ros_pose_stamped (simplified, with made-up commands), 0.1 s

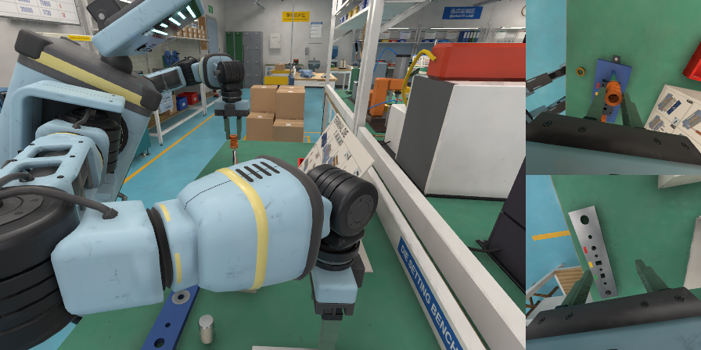R 375 -570 77, 1 0 -100, 42 91 1, 76. L 444 87 176, 0 -1 -100, 87 -50 1, 28. Base. Camera 178 -802 449, 35 84 -42, 92 -39 0
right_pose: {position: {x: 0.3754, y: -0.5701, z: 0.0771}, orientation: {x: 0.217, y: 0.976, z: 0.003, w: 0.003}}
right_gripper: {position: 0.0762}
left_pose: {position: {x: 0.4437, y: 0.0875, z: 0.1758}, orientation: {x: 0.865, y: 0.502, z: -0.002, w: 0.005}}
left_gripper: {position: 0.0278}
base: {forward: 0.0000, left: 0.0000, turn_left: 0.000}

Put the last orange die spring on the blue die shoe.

right_pose: {position: {x: 0.3682, y: -0.5955, z: 0.0579}, orientation: {x: 0.218, y: 0.976, z: 0.001, w: 0.005}}
left_pose: {position: {x: 0.4436, y: 0.0877, z: 0.1766}, orientation: {x: 0.865, y: 0.502, z: -0.002, w: 0.004}}
left_gripper: {position: 0.0169}
